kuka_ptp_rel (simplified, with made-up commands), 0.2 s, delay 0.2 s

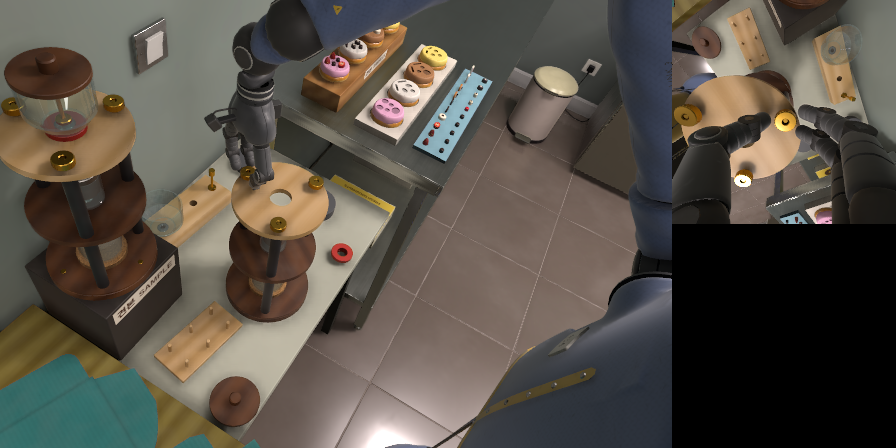R joints 142 1 -147 100 -29 43 -153, 771 18 1096, 0 0 -100, 94 -35 0, 34, tips 0 -29 177, 15 27 178, -15 27 178. Torso joints 649. Camera 298 517 1816, 29 -56 -77, -75 -64 18

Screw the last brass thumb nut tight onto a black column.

PTP_REL {A1 -0.72, A2 0.95, A3 1.45, A4 -0.07, A5 -2.29, A6 -0.41, A7 -0.17}
GRIP(24.3)
SET_thumb({thumb_x 0.0, thumb_y 5.3, thumb_z -0.6})
SET_index({index_x 0.0, index_y -3.7, index_z -0.7})
SET_middle({middle_x 0.0, middle_y -5.1, middle_z 0.1})
